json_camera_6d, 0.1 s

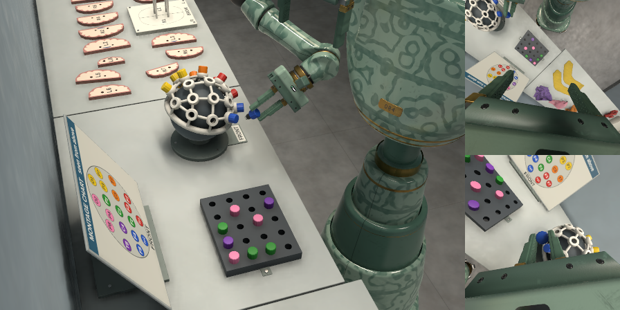R 65 -112 1508, -79 59 14, -60 -72 -35, 24. L 138 -226 1039, -2 73 69, 74 47 -48, 110. Base. Camera 1959, 2 -73 -69
{"right": {"position": [0.065, -0.112, 1.508], "rotation": [0.109, 0.365, -0.925, -0.599, -0.718, -0.354], "gripper": 0.024}, "left": {"position": [0.138, -0.226, 1.039], "rotation": [0.672, -0.500, 0.547, 0.741, 0.473, -0.477], "gripper": 0.110}, "base": [0.000, 0.000, 0.000]}

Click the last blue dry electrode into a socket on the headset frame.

{"right": {"position": [0.065, -0.148, 1.539], "rotation": [0.124, 0.381, -0.916, -0.485, -0.782, -0.391], "gripper": 0.012}, "left": {"position": [0.139, -0.226, 1.039], "rotation": [0.672, -0.499, 0.548, 0.741, 0.473, -0.477], "gripper": 0.110}, "base": [0.000, 0.000, 0.000]}
